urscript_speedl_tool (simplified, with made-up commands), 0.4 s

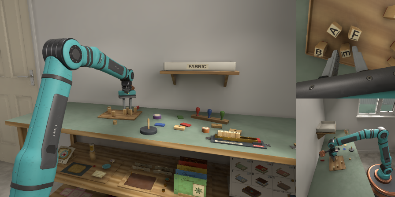R -146 322 1254, 0 100 0, -95 0 -31, 30. Base. Camera 1163, 0 20 98, 100 1 0

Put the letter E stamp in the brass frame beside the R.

speedl(in_tool([0.002, -0.001, 0.001, 0.00, 0.00, 0.00]), a=5)
rq_move(255)
set_base([0.000, 0.000, 0.000])
